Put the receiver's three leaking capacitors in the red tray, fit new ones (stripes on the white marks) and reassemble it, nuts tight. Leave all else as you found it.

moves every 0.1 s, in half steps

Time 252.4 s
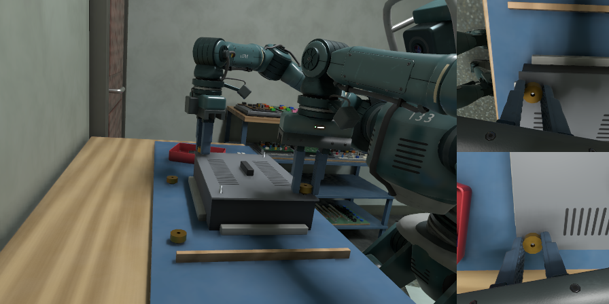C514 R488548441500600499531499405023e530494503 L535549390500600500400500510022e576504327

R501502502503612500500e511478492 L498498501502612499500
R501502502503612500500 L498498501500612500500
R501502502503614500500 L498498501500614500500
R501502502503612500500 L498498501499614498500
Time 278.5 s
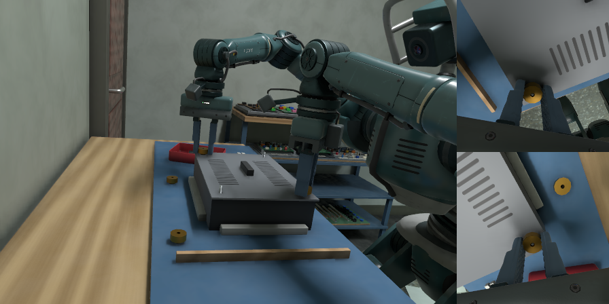C514 R488549441500600500400500507022e535486499 L534550390500600501545500589022e573512327

hold
R500500500500528500500
R500500500500552500500
R499500498500542500500
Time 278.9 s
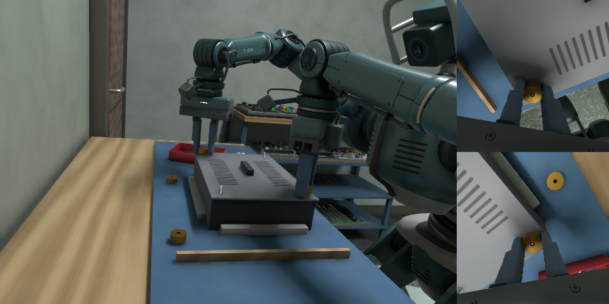C514 R489549441500600500404500527024e535485499 L534550390500600501545500589022e573512327

hold
hold
R499500498500506500515 L500500497500504500515
hold
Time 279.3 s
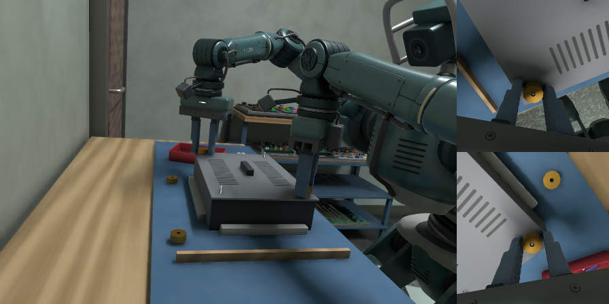C514 R488549441500600500405500531033e535485499 L534550390500600501546499589033e573513327

L500500500
hold
hold
hold
R500486500500486500500 L497482500499486498500
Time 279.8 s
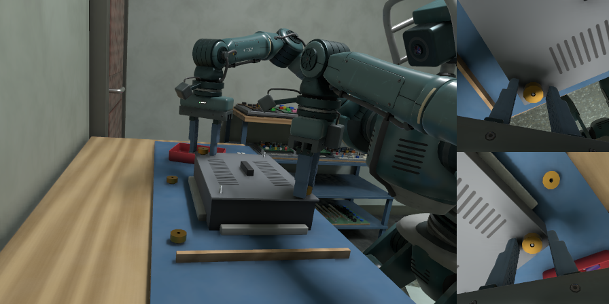C514 R488549441500600500405500532038e535485498 L534550390500600501547500588037e573513327

R499472498500470500500 L489466495499466498500e502472506
R491470494498442501500 L467466484498438501500e506458508
R481478487500418500500 L445480475500418500500e503466510
R474490481500406500500 L432490470500408500500e495480513
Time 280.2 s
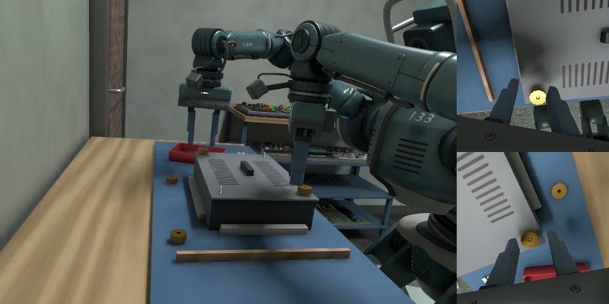C514 R487543440500600500400500492038e534486497 L528543387501600500507500600037e573506329

R472496478499404498500 L428496468500406500500e489490515
R472498478499404498500 L429498469500404503500e486492518
R472500478500404500500 L431500468500406503500e482494520
R473502480500402500500 L431500468500406500500e479494525
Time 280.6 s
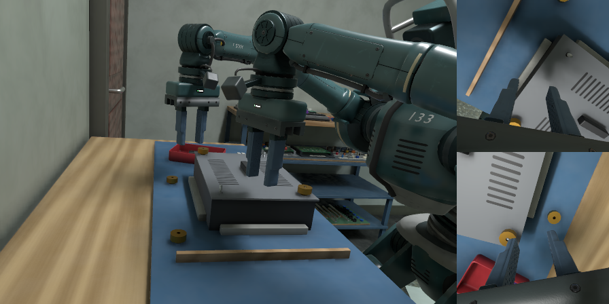C514 R480542435500600500431500428038e531493490 L512543380500600500439500579037e570504333

R473506480500404500500 L429502469500406500500e476494529
R476514480500404500500 L429502469498406501500
R477520482500404500500 L431502468498408501500
R482524486500404500500 L432508470500408500500
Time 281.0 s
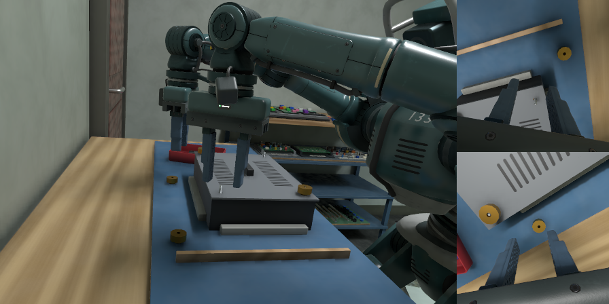C514 R475545431500600500495500400038e529499482 L497543373501600500402501521037e564503341

R487530489500402500500 L432520470500404500500
R491532494500406500500 L445540475498406501500
R495532496499404498500 L460554482498406501500
R498534497499402498500 L479554491498406501500
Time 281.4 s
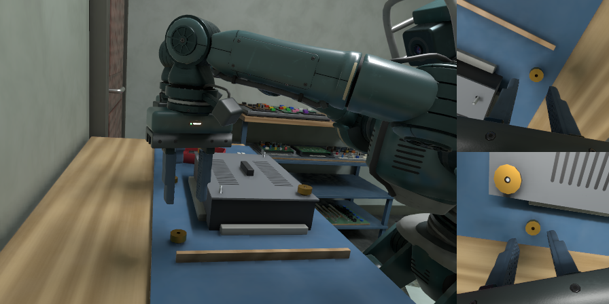C514 R473552429501600500563500422038e528505480 L486551367501600500412501452037e557507348

R499530498497410500500 L490544497498412501500
R500518500498444501500 L498524501500444503500
L501508502
R500500500500498500500 L502500499500498500500
